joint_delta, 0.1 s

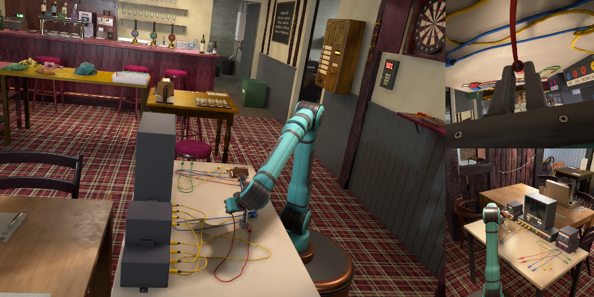R joints -44 10 106 -36 98 135, 548 291 69, 6 -75 -66, 100 8 -1, 12. Camera 1056 1527 767, -32 -89 -32, -95 30 12

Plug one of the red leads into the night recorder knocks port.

R526450552423396387488
